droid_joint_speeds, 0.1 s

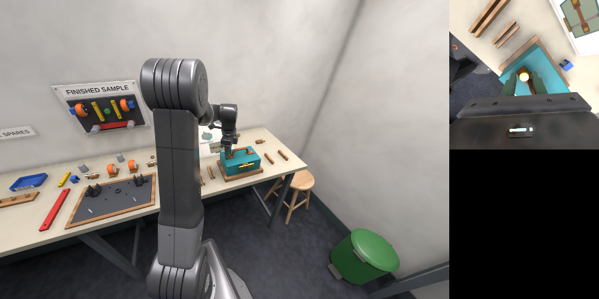R joints 37 32 81 0 68 98, 421 -349 123, 0 0 -100, 72 -70 0, 33. Torso joints 408. Base. Camera -93 -43 613, 69 -38 -61, -48 -87 0

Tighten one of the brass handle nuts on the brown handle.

[0.00, 0.01, 0.00, 0.00, 0.00, -2.08, 0.65, 0.000, 0.000, 0.000, 0.00]
